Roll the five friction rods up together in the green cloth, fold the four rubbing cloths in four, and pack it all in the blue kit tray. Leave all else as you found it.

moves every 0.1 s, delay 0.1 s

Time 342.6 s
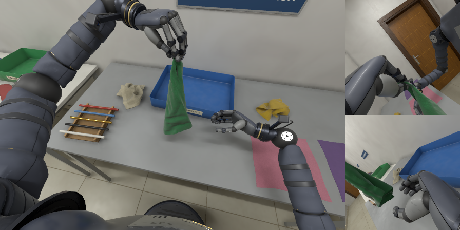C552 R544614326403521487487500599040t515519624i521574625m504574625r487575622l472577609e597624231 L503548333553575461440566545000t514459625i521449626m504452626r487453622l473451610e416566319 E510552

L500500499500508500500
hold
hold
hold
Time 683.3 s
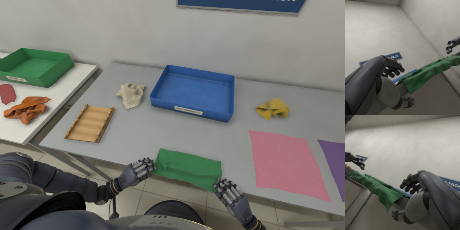C552 R547663277443537573477407529053t515513624i521581625m504581625r487582622l472584609e621604215 L477662295582538544467593482064t515493625i521413625m504413625r487413621l473411609e389600277 E510552

R497501504e499502505 L505500504
R496501504 L505499504
R495500504 L506499503
R495500503m500499500l500499500 L506499501
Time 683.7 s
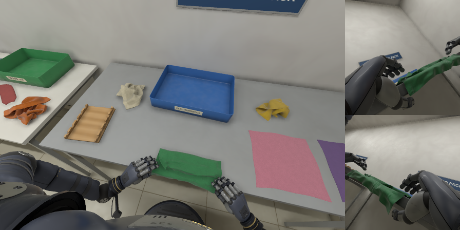C552 R545663278443537573477407529053t515513624i521581625m504581625r487582622l472584609e620605217 L480662296582538544466593482065t515493625i521413625m504413625r487413621l473411609e390601278 E510552

R495499501 L506499500
R495499500t500501500i500499500r500499500 L506499499r500502500l500502500
R495499499 L506499498t500499500r500501500l500501500
R495499499r500498500l500499500 L506499497t500497500i500503500m500503500r500503500l500502500
